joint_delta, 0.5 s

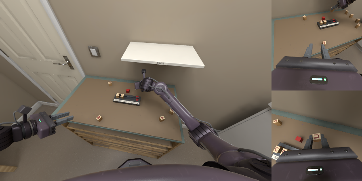R joints 31 21 -33 98 -32 -66 -117, 646 -86 983, 73 9 -68, 12 -99 0, 27. L joints 17 130 -65 136 18 19 -101, 383 319 1047, 63 -52 -58, -64 -77 0, 29. Torso joints 770. Base. Camera 133 -6 1480, 67 -6 -74, -9 -100 0

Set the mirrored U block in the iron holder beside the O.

R489481576491305631450495 L501502501501500501502500 T499 B500500500
